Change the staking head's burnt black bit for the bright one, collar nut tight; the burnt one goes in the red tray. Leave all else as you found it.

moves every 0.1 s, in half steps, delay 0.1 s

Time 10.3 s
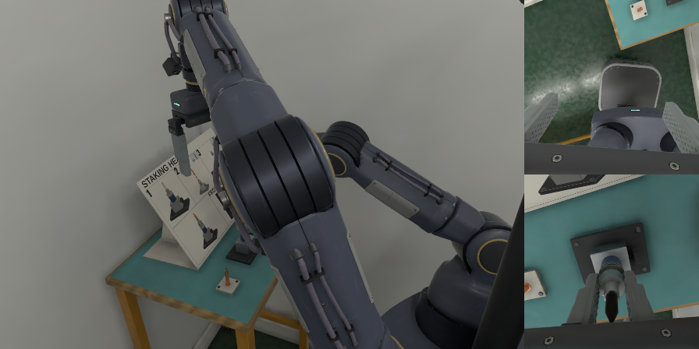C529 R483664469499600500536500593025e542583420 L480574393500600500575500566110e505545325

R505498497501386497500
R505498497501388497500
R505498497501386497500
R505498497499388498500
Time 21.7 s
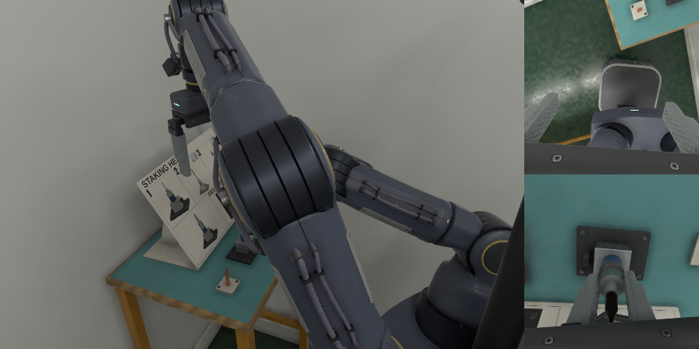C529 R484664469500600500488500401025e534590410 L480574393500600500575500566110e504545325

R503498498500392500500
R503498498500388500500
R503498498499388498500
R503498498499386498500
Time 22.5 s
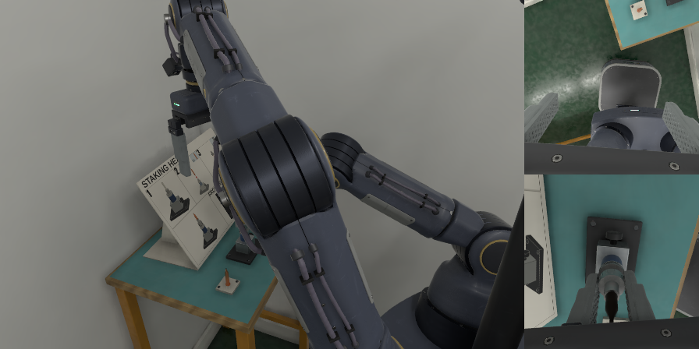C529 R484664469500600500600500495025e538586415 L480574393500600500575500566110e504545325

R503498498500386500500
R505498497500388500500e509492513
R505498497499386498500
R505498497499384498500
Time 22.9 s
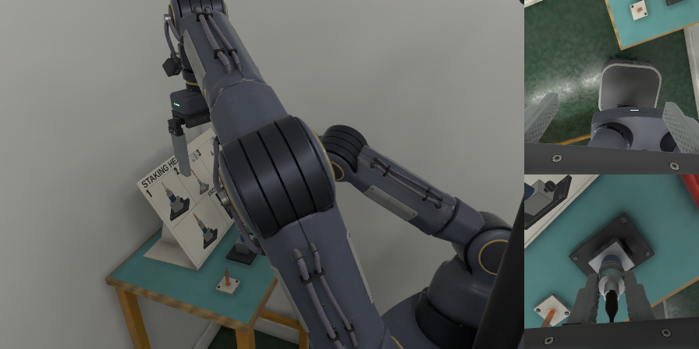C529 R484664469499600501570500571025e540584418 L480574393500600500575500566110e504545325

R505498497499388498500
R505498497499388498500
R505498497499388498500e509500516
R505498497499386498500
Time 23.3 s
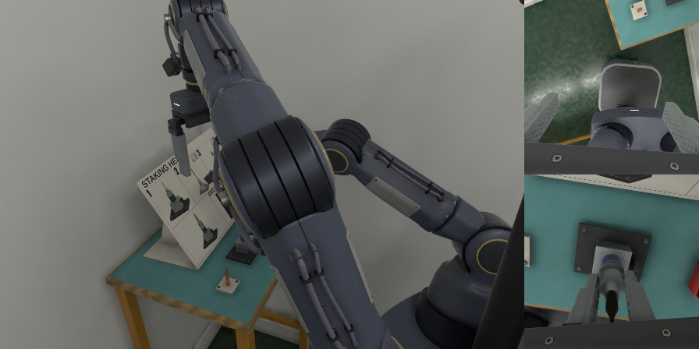C529 R484664469500600500495499600025e543582422 L480574393500600500575500566110e504545325

R503498498499386498500
R503498498499386498500
R503498498500388500500
R503498498498386501500e510500518
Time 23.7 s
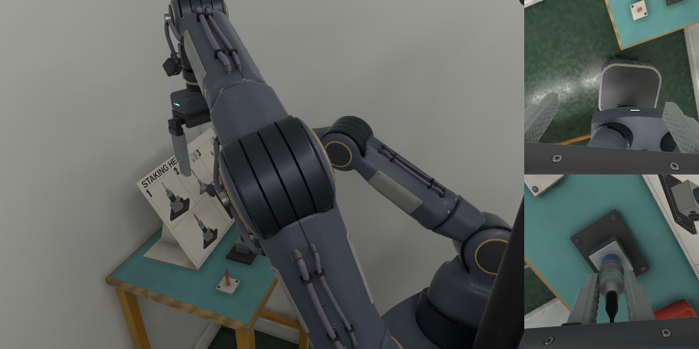C529 R484664469500600501423499564025e546581426 L480574393500600500575500566110e504545325

R503498498499386498500
R503498498499384498500
R503498498499388498500
R503498498500402500500
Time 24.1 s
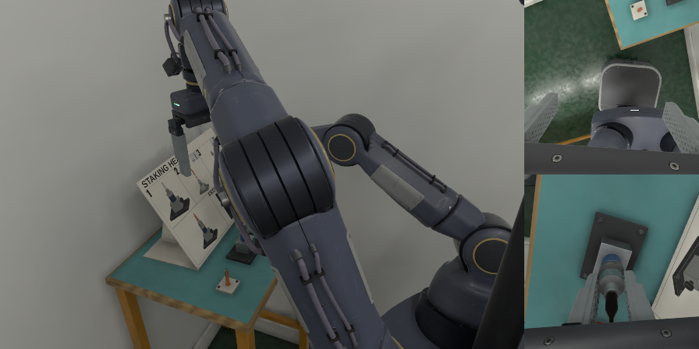C529 R484664469500600501401500486025e548581429 L480574393500600500575500566110e504545325

R503498498500418500500
R503498498499450498500
hold
R503498498500496500500
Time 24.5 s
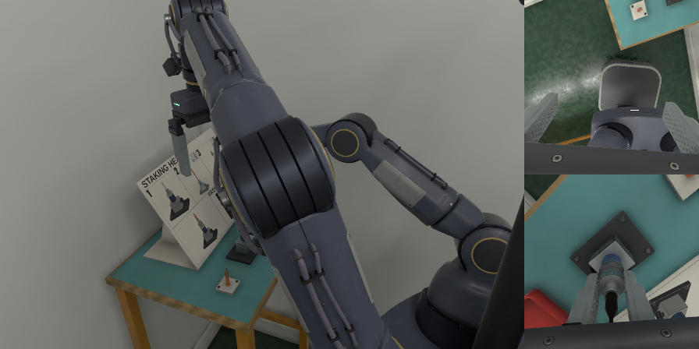C529 R484664469500600500414500450025e549582431 L480574393500600500575500566110e504545325

hold
hold
R502498499
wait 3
R503498498500502500511
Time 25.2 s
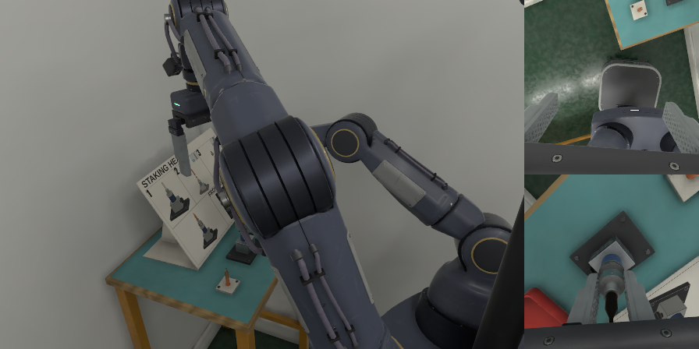C529 R484664469500600501414500449025e549582431 L480574393500600500575500566110e504545325

R503498498500510500500
R503498498500536500500
R503498498500564500500
R503500501500588500500
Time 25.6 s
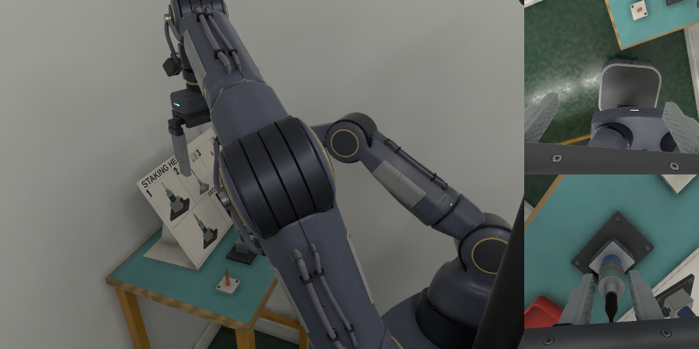C529 R484663469500600501404500473036e549581430 L480574393500600500575500566110e504545325

R503500501500604500500
R502498499500610500500
R502498499501610502500
R502498499501612502500e485502479
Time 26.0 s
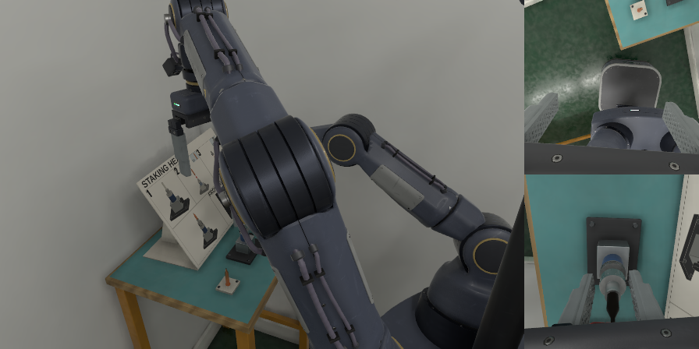C529 R484664469500600500414500550036e547581427 L480574393500600500575500566110e504545325

R502498499500610500500
R502498499500612500500
R502498499500612500500
R503498501500610500500
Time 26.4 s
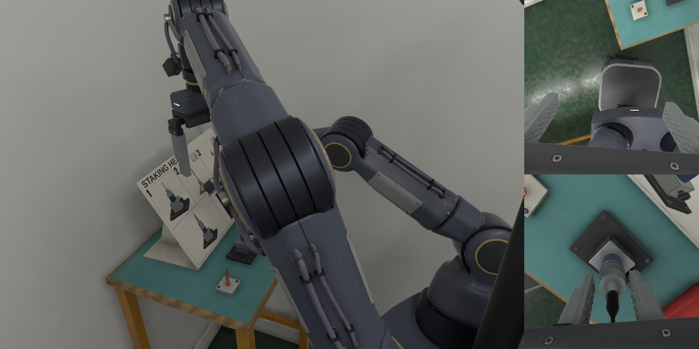C529 R484664469500600500479500598036e544582423 L480574393500600500575500566110e504545325

R502498499500608500500e486510480
R503500498501610502500
R503500498501612502500
R502498499500610500500
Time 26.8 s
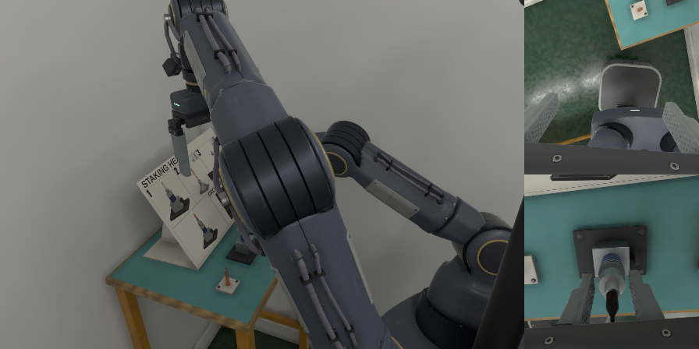C529 R484664469500600501558500582036e541583419 L480574393500600500575500566110e504545325

R503498501500610500500
R502498499500612500500
R502498499501610502500e486512483
R503498501501610502500
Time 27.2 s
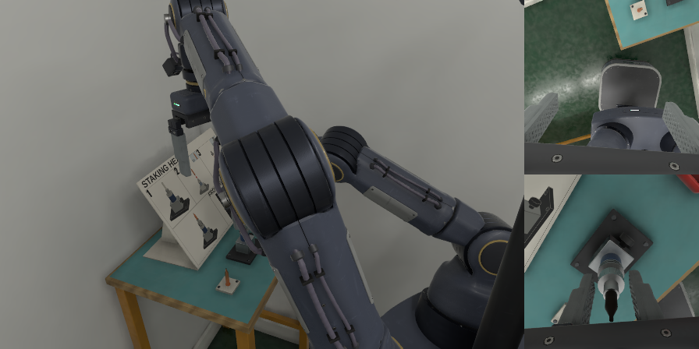C529 R484663469500600500599500513036e539585416 L480574393500600500575500566110e504545325

R502500499500610500500
R502498499500610500500
R503498501501610502500
R504500499501612502500e488514486
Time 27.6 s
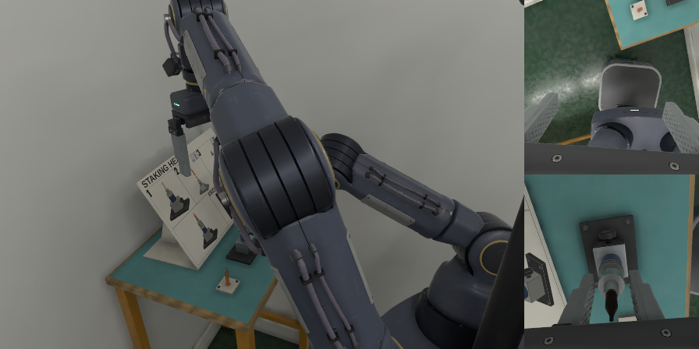C529 R484663469500600500576500436036e537587413 L480574393500600500575500566110e504545325

R502500499500610500500
R502498499500612500500
R503498501501608502484
R503498498501598502500
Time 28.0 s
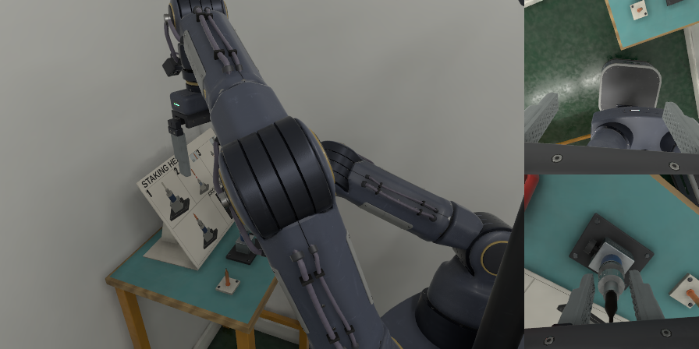C529 R484664469500600500504500400036e535590411 L480574393500600500575500566110e504545325

R502498499500578500500e492514491
R503498501500550500500
R502500499500516500500
R502498499500472500500
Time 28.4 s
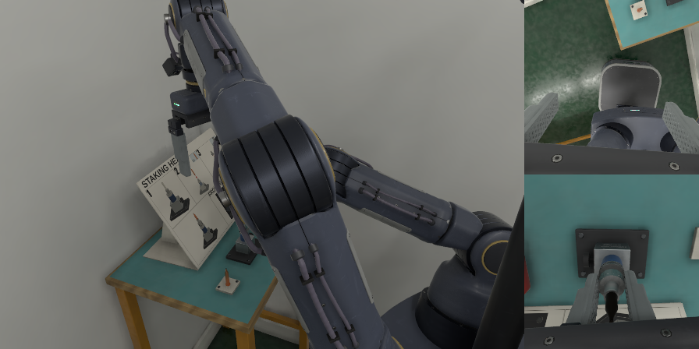C529 R484664469500600500467500406025e534591409 L480574393500600500575500566110e504545325

R502498499500436500500
R502498499500410500494
R502498499500396500500
R502498499498388501500e510492510
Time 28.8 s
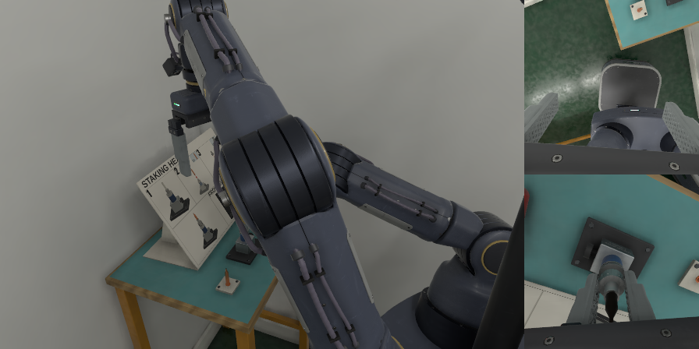C529 R484664469500600501526500404025e535589411 L480574393500600500575500566110e504545325

R503498498498386501500
R502498496500386500500
R502498496499388498500
R502498496499388498500
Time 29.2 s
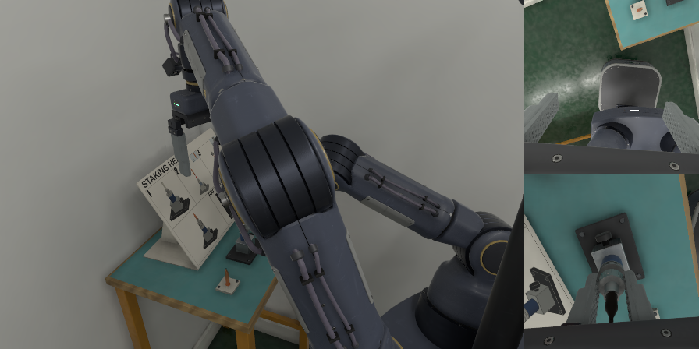C529 R484663469500600501590500456025e537586414 L480574393500600500575500566110e504545325

R502498496497388499500e507496514
R502498496497386499500
R504498495499388498500
R505498497499388498500
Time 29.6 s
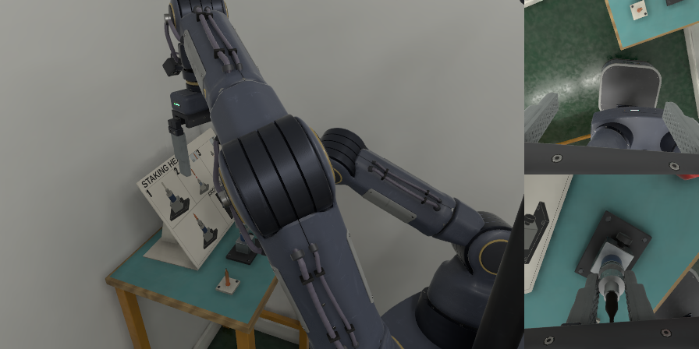C529 R484663469499600501593500537025e539584417 L480574393500600500575500566110e504545325

R505498497499388498500
R505498497499386498500
R505498497499386498500e509500516
R505498497499390498500
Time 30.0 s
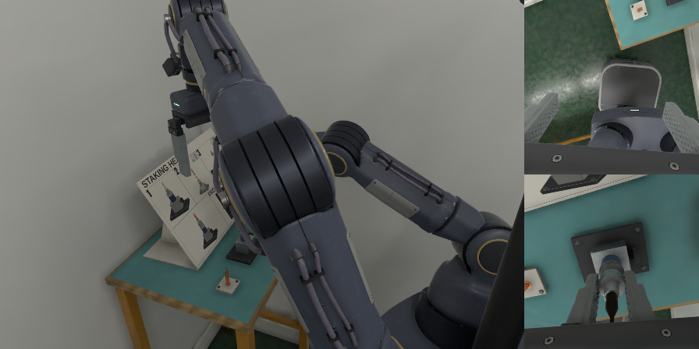C529 R483663469499600500535500594025e542583420 L480574393500600500575500566110e504545325

R505498497499390498500
R506498498499388498500
R506498498499388498500
R506498498500390500500
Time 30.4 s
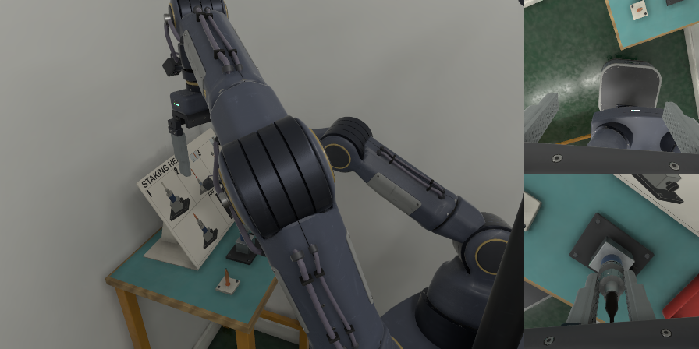C529 R483663469500600500453500588025e545582424 L480574393500600500575500566110e505545325

R506498498500390500500e507500514
R504498499499388498500
R504498499499388498500
R504498499500388500500
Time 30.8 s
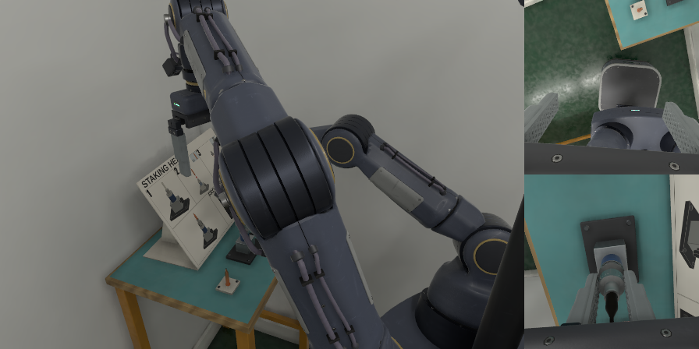C529 R484663469500600500403500526025e547582428 L480574393500600500575500566110e504545325

R504498499500390500500
R504498499500402500500
R504498499500418500500
R503498501500452500500
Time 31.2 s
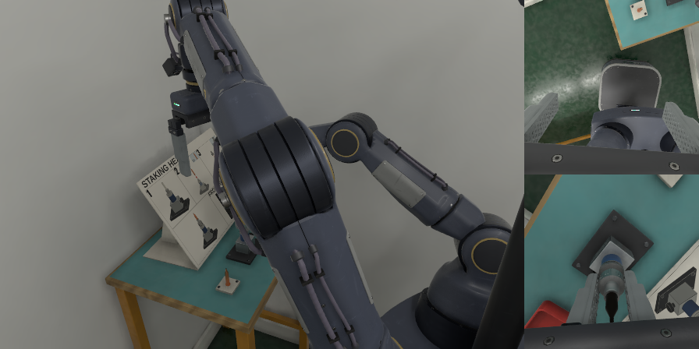C529 R484663469500600500411500455025e550581432 L480574393500600500575500566110e504545325

hold
hold
hold
R503500501500502500511
R503500501500510500500
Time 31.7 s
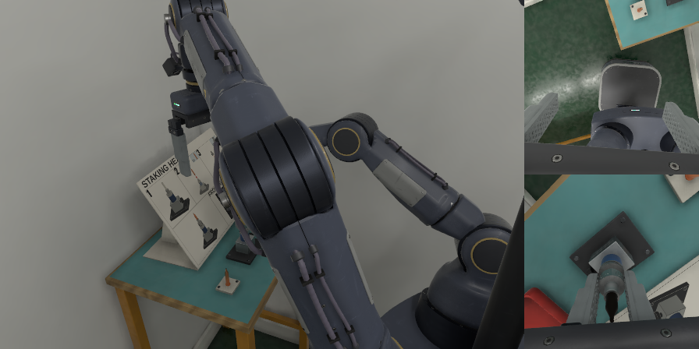C529 R484663469500600500414500449025e550582432 L480574393500600500575500566110e504545325

R503500501500536500500
R503500501500564500500e487500485
R501498497500590500500
R502496496500604500500
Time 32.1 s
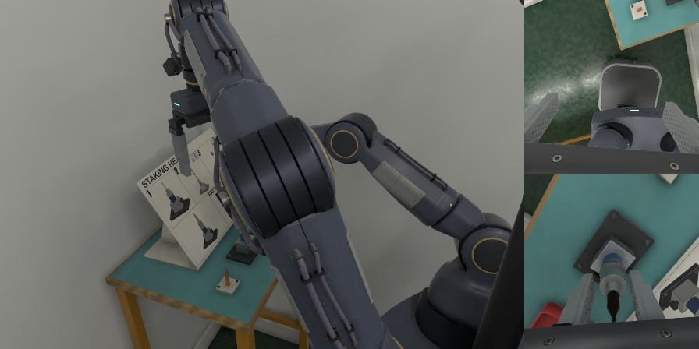C529 R484663469500600500400500491036e548581429 L480574393500600500575500566110e504544325

R503498498500608500500
R503498501500610500500
R502498499502612499500
R502498499502612499500
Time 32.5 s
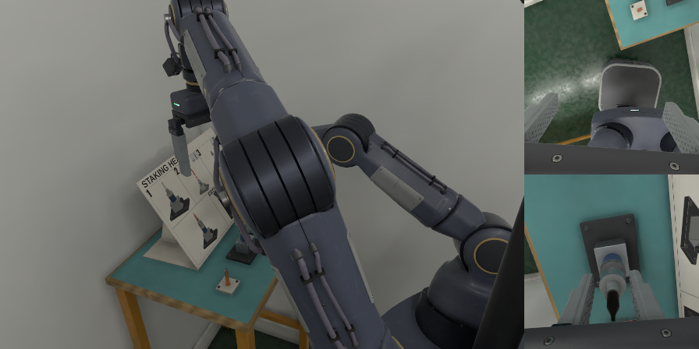C529 R484663469500600500425500567036e546581426 L480574393500600500575500566110e504545325

R502500499500610500500e484510480
R502498499501610502500
R502498499501608502500
R502498499500612500500
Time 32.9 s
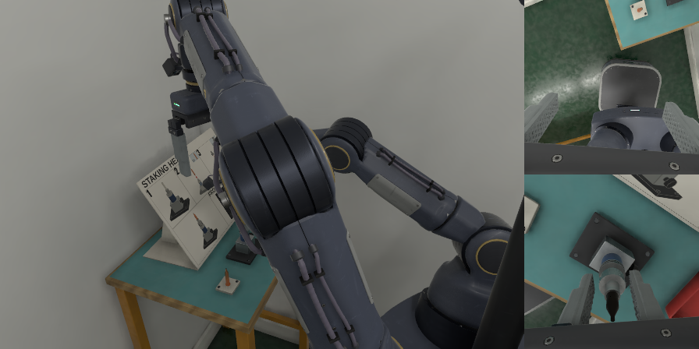C529 R484663469500600501497499600036e543582422 L480574393500600500575500566110e504545325

R503500501500612500500
R504498499500610500500
R503498498500610500500
R502498499500612500500e485514481
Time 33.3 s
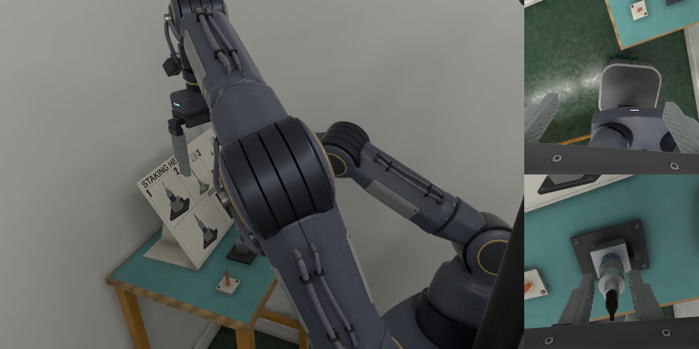C529 R484663469500600500572500569036e541583419 L480574393500600500575500566110e504545325

R503498501501612502500
R502498499501610502500
R503498501500608500500
R502500499500610500500
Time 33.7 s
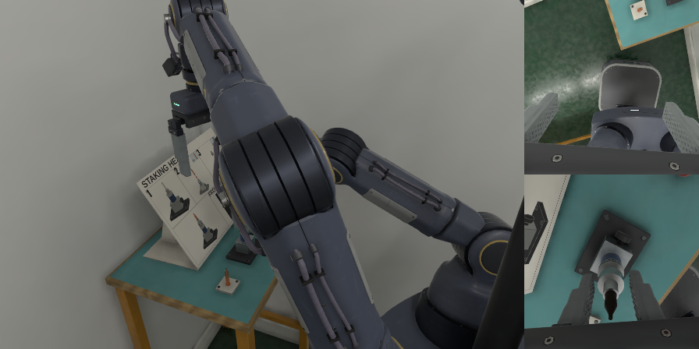C529 R484663469500600500600500494036e538585415 L480574393500600500575500566110e504545325

R502500499501610502500
R502498499501608502484e488514486
R503498501500596500500
R502498499500580500500
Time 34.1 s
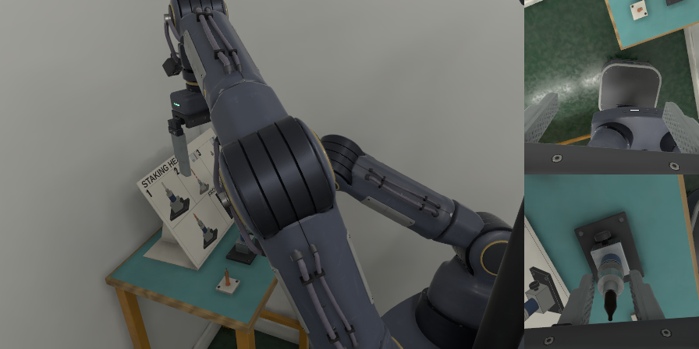C529 R484663469500600500566500425036e536588412 L480574393500600500575500566110e504545325

R502498499501548502500
R503498498500514500500
R503498498500472500500
R503498498500436500494
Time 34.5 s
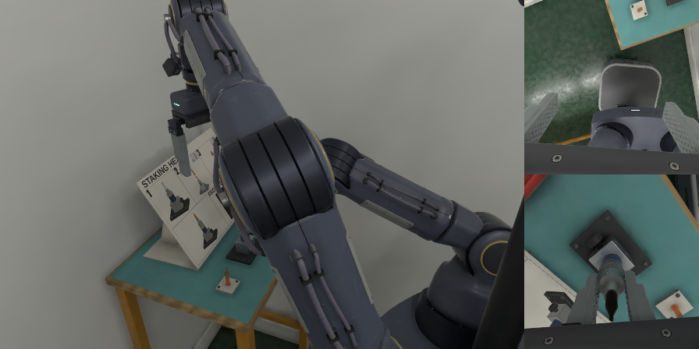C529 R484663469500600501556501417025e536588412 L480574393500600500575500566110e504545325

R503498498500410500500e502496511
R503498498499394498500
R503498498499390498500
R503498498497386499500
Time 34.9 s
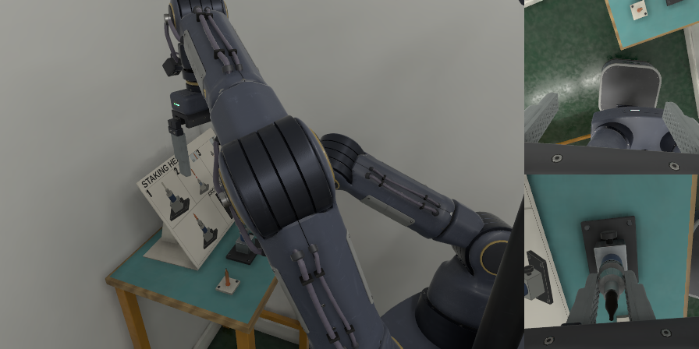C529 R484663469500600501597500476025e538586414 L480574393500600500575500566110e504545325

R503498498497388499500
R503498498499390498500
R503498498500390500500e506496513
R503496498499388498500
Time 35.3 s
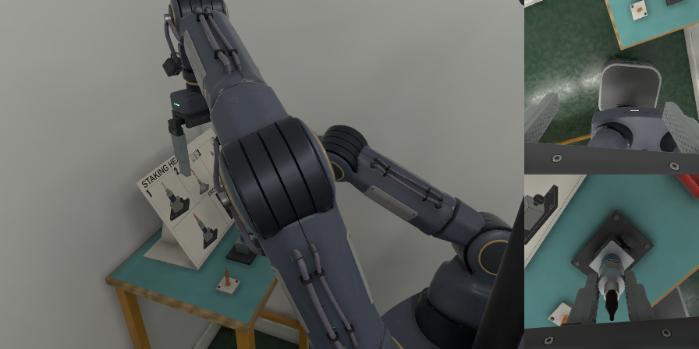C529 R484663469499600500583500555025e540584418 L480574393500600500575500566110e504545325

R503496498499386498500
R503496498500388500500
R503496498500390500500
R503496498499390498500
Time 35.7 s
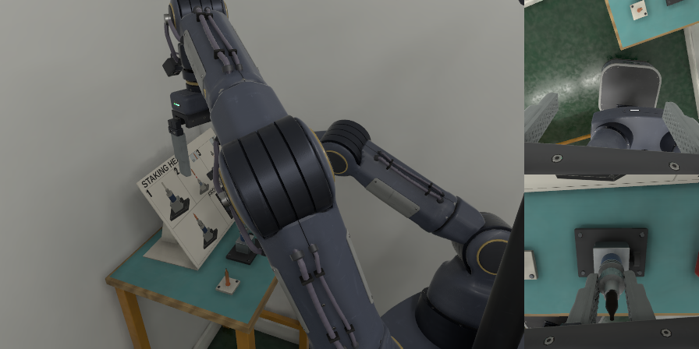C529 R484663469500600500515500599025e543582421 L480574393500600500575500566110e505545325

R503496498499388498500e509500516
R503496498500390500500
R503496498500388500500
R503496498499390498500
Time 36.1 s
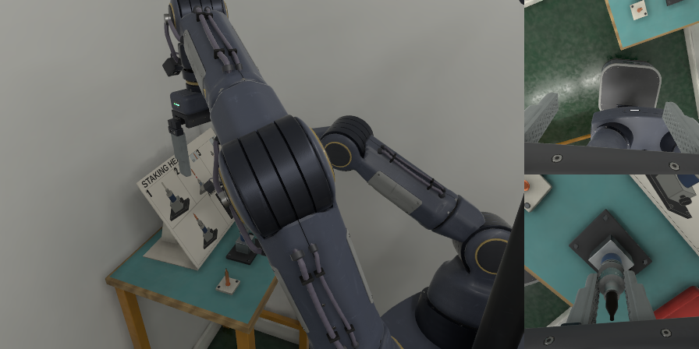C529 R484663469500600501437499578025e545581425 L480574393500600500575500566110e504545325

R503496498499386498500
R503496498498388501500e509502516
R503496498498390501500
R503496498500392500500
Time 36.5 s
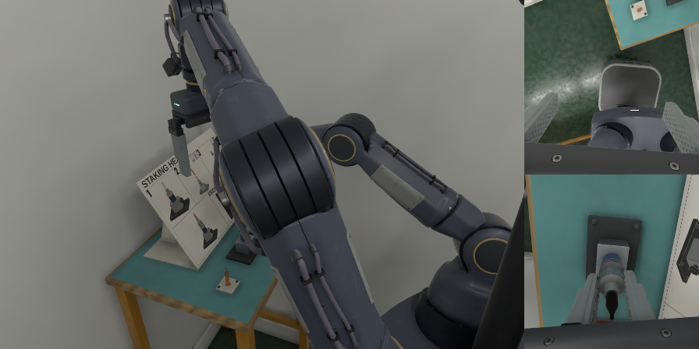C529 R484663469500600500400500505025e548581428 L480574393500600500575500566110e504545325

R503498498500404500500
R503498498500422500500
R503498498499452498500
hold
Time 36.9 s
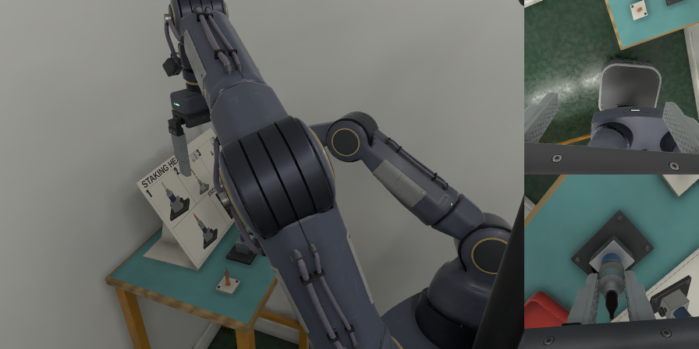C529 R484662469500600501413500450025e549581431 L480574393500600500575500566110e504545325

hold
hold
R502498499
R501494502
R501470502
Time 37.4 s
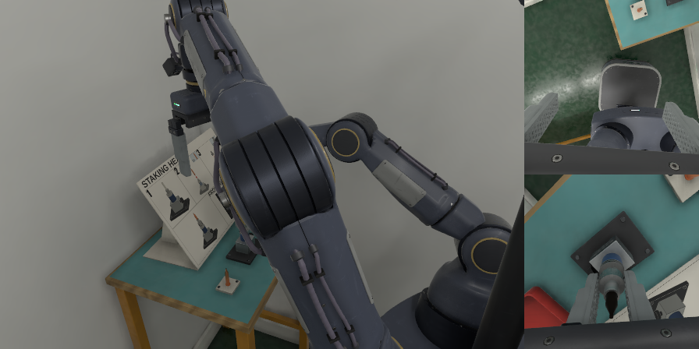C529 R484662469500600500414500449025e549582432 L480574393500600500575500566110e504545325

R502448499
R502458499
R502484499
hold
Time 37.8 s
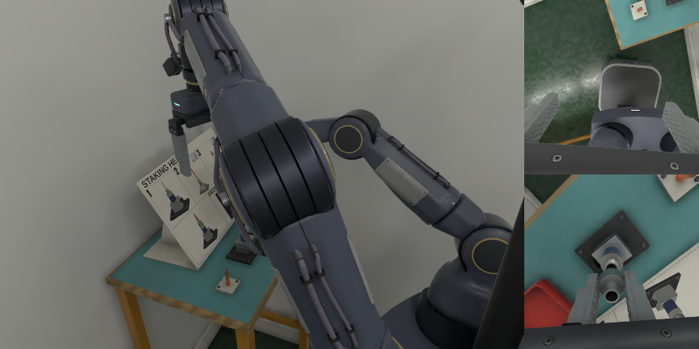C529 R484655469500600500414500449025e550580431 L480574393500600500575500566110e504545325

hold
hold
R503484501501510502500
R503466501501524502500
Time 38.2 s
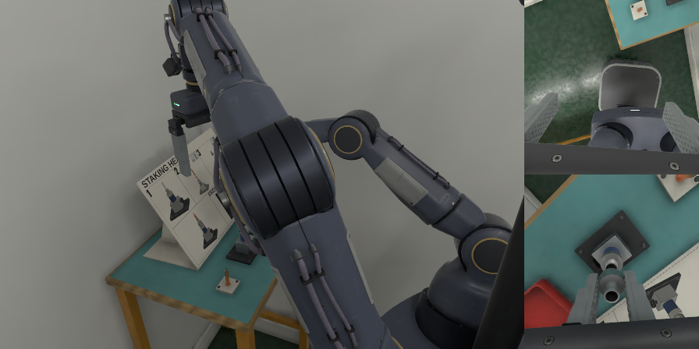C529 R484654469500600500412500452025e551579431 L480574393500600500575500566110e504545325

R505450497500554500500
R510444493500582500500
R524458489500592500500
R538476484500594500500e517458469
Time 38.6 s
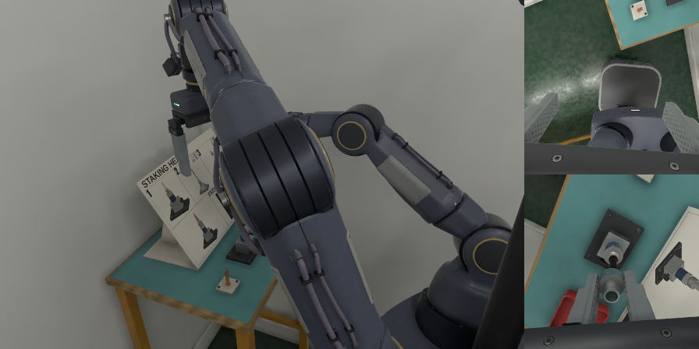C529 R486644468500600500400500502025e552574427 L480574393500600500575500566110e504545325

R549490476500598500500
R554498473500600500500
R555506474500600500500
R550514478500600500500
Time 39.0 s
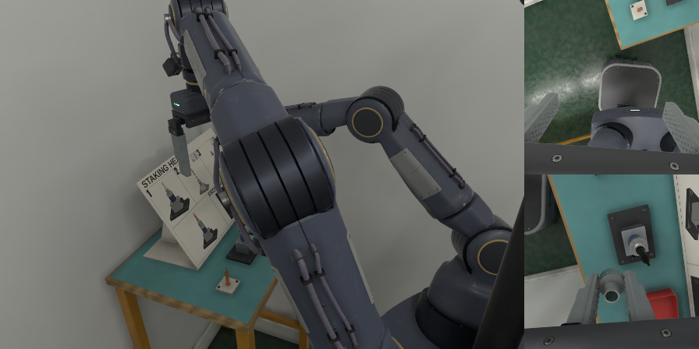C529 R497644463499600500428499570025e559563419 L480574393500600500575500566110e504545325

R538528481500600500500e498486465
R527542486500600500500e483500468
R516560491499598498500e470516477
R509572496500596500500
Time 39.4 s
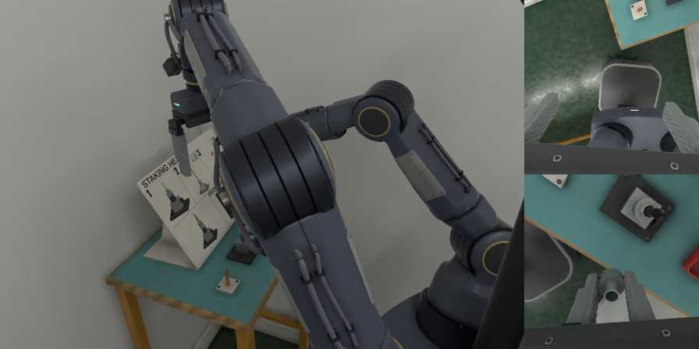C529 R502653460500600500494500600025e556562413 L480574393500600500575500566110e504545325

R504582499500584500500
R502584499500566500500
R503592501500538500500
R503590501501512502500
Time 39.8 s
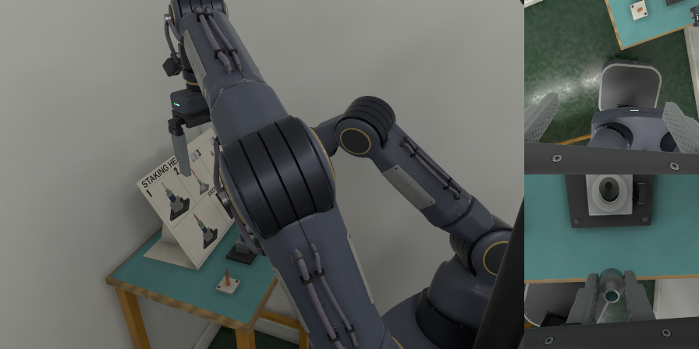C529 R503672460501600500542500591025e548570412 L480574393500600500575500566110e504545325

R502570499
R502546499e482526505
R502522499
R502504499500500500500
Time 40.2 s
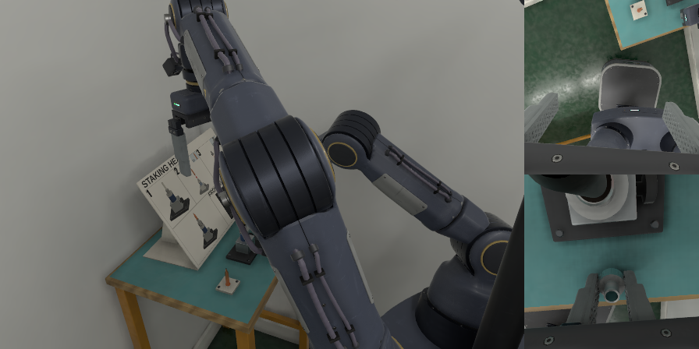C529 R503684460500600500542500591025e544576414 L480574393500600500575500566110e504545325

R502498499
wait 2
R502504499
R502510499
R502514499
